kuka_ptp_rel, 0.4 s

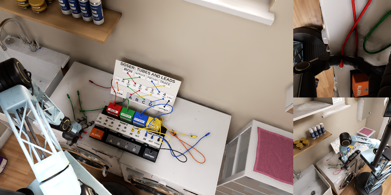R joints -72 62 -6 122 50 -5 8, 288 417 13, 14 -7 -99, 97 21 13, 4, tips 0 -15 158, 30 120 161, 0 12 160, -30 115 165. Torso joints 762. Base. Camera 169 -161 1401, 39 28 -88, 64 -76 5

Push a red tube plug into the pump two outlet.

PTP_REL {A1 -1.14, A2 -1.54, A3 -1.13, A4 0.88, A5 0.31, A6 1.21, A7 0.06}
GRIP(0.0)
SET_thumb({thumb_x 0.0, thumb_y 2.4, thumb_z -1.7})
SET_index({index_x 0.0, index_y -1.7, index_z 0.7})
SET_middle({middle_x 0.0, middle_y -3.0, middle_z -2.8})
SET_ring({ring_x 0.0, ring_y -2.7, ring_z 2.6})
